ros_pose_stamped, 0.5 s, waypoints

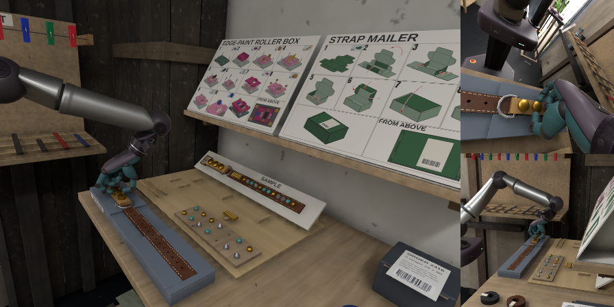R 482 99 35, 1 0 -100, -89 45 -1, 12, tips 16 27 106, 18 65 108, 6 43 71, -9 40 63, -21 39 57. Base. Camera 207 -605 402, 69 66 -30, 71 -70 8
pose: {position: {x: 0.4822, y: 0.0991, z: 0.0348}, orientation: {x: -0.524, y: 0.852, z: -0.003, w: 0.004}}
gripper: {position: 0.0119}
thumb: {thumb_x: 0.0165, thumb_y: 0.0272, thumb_z: 0.1064}
index: {index_x: 0.0177, index_y: 0.0650, index_z: 0.1075}
middle: {middle_x: 0.0063, middle_y: 0.0432, middle_z: 0.0708}
ring: {ring_x: -0.0095, ring_y: 0.0398, ring_z: 0.0631}
little: {little_x: -0.0210, little_y: 0.0392, little_z: 0.0569}
base: {forward: 0.0000, left: 0.0000, turn_left: 0.000}

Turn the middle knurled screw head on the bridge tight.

pose: {position: {x: 0.4801, y: 0.0982, z: 0.0353}, orientation: {x: -0.813, y: 0.582, z: -0.004, w: 0.000}}
gripper: {position: 0.0082}
thumb: {thumb_x: 0.0177, thumb_y: 0.0281, thumb_z: 0.1064}
index: {index_x: 0.0176, index_y: 0.0623, index_z: 0.1075}
middle: {middle_x: 0.0063, middle_y: 0.0432, middle_z: 0.0738}
ring: {ring_x: -0.0105, ring_y: 0.0398, ring_z: 0.0662}
little: {little_x: -0.0210, little_y: 0.0392, little_z: 0.0599}
